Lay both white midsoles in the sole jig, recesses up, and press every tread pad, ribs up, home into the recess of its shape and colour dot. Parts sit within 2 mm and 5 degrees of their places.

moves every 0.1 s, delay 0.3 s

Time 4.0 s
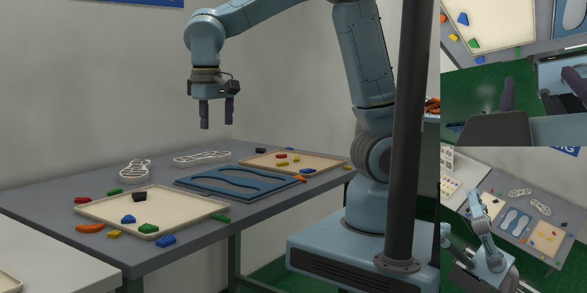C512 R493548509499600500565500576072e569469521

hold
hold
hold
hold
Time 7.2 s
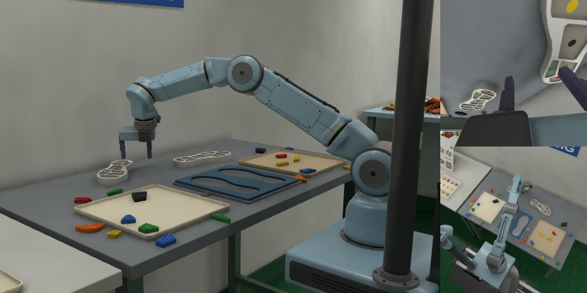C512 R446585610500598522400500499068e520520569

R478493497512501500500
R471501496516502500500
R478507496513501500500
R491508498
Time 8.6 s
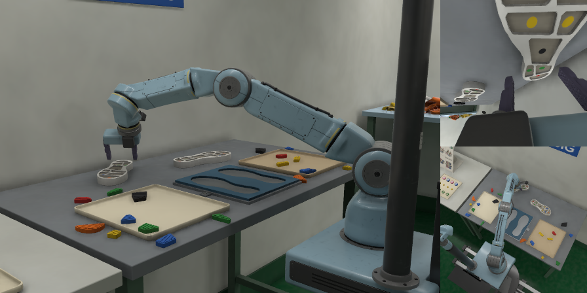C512 R435586609500591542400500501068e511528560

R492503499510501500500
R497505500504500500500
R500505501
hold
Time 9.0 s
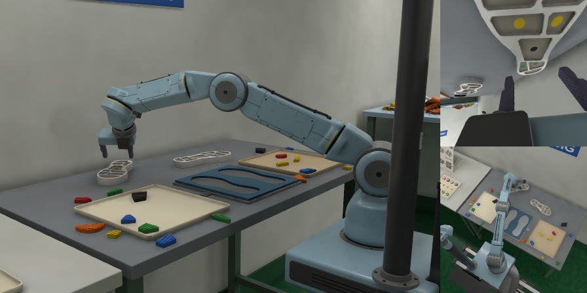C512 R432584608501583555400499502068e509530555

hold
hold
R500509500
R500518500
R499520500
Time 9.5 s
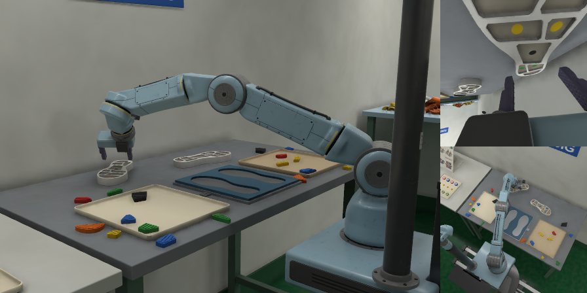C512 R432586608501583556400499502068e508531554

R498513500501500500477
R496508500
R495503500
hold
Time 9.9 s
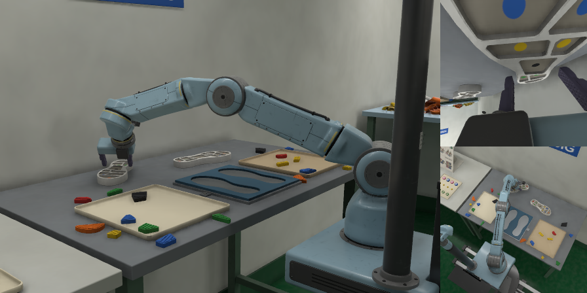C512 R431591608501583556400499502068e507533554

R499500500
hold
hold
R505493499499503500500
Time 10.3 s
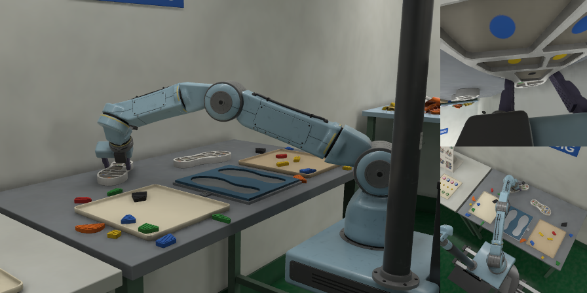C512 R430593608501582557400499502054e506536554

R512487498499508500500
R527485494500517501500
R541487490500527500500
R552488486500533499500
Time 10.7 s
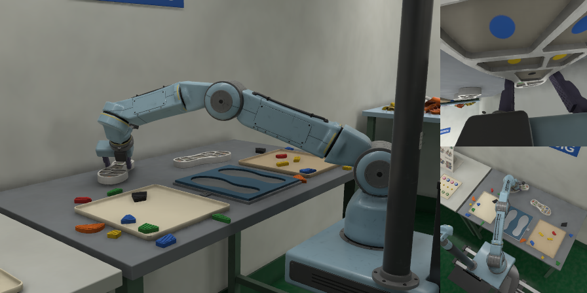C512 R431591608503583556400499506054e506535554

R557491484499537499500
R560492483499539499500
R560493484500540499500
R559494483500540499500
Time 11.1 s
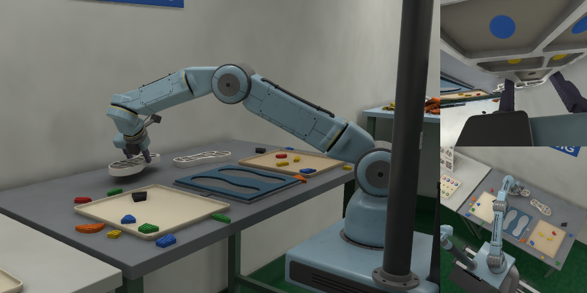C512 R453586602528583549414499551054e512521550

R559495482499540500500
R559496482499539500500
R557497482500539499500
R557498482500540499500
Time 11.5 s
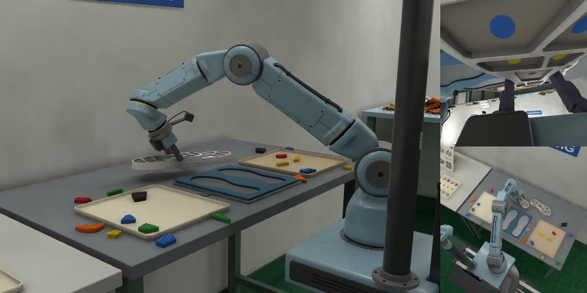C512 R475584596548583528451499587054e518512549

R556499482499539500500
R555499482499538500500
R552500483500537499500
R544502486500533499500
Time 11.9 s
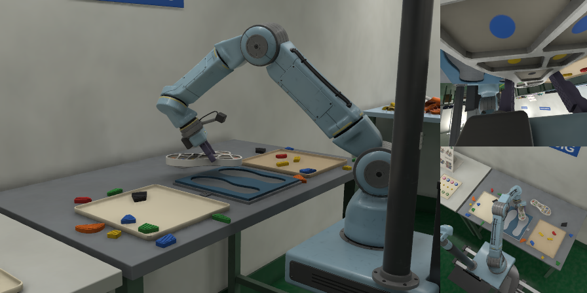C512 R500583588555583497507499600054e529500551

R536504488500527500500
R523506493500517500500
R511508497500508500500
R503506500
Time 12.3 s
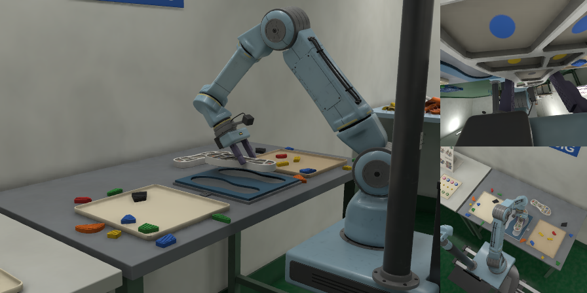C512 R521584581546583469555500583054e541491552

R501503500
hold
hold
hold
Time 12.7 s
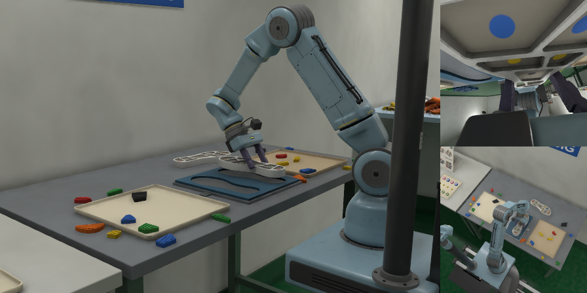C512 R526586580542583464565500576054e544489553

R500505500500499500500
R501510500
R501510501500499499500
R500507501
R499506500
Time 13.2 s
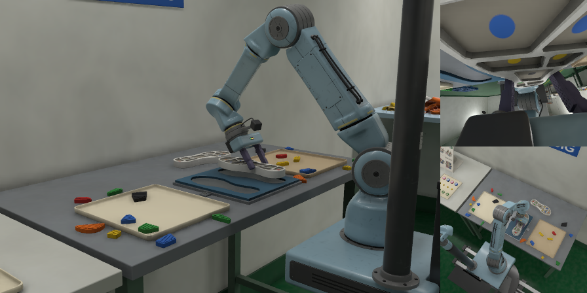C512 R526587580543583464564500577054e543489553

R500506500
hold
R500501500
hold
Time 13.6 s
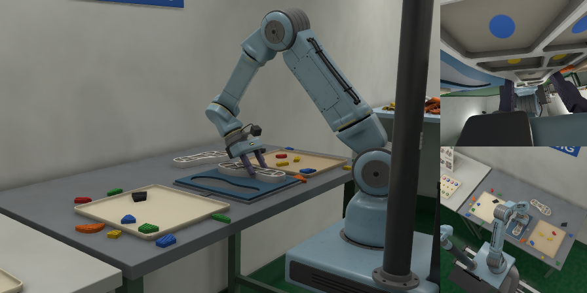C512 R526591580544583465563499577054e541491554

hold
R499501498500500500514
R498500497500500500512
hold
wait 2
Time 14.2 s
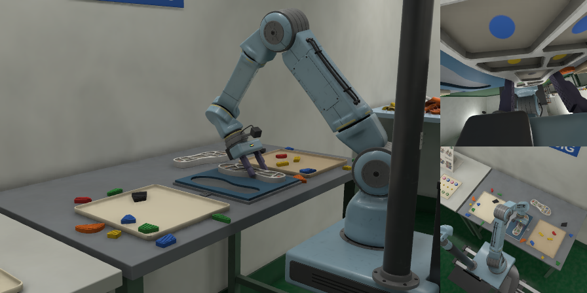C512 R526592580544583465563499577054e541492554

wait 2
R499491500
R497483502501502501500
R488482514503511503500
R477486528505522505503
